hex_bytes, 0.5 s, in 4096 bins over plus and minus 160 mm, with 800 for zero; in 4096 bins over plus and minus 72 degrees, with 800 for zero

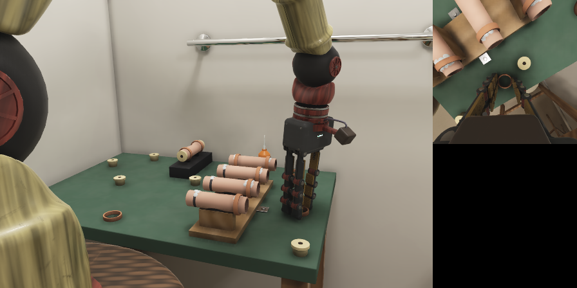R 163 313 698, -5 100 7, 78 0 63, 36. Camera 336, -1 26 97, 100 2 0

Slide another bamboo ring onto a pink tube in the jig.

81E7FD78E8007F27F2CCE
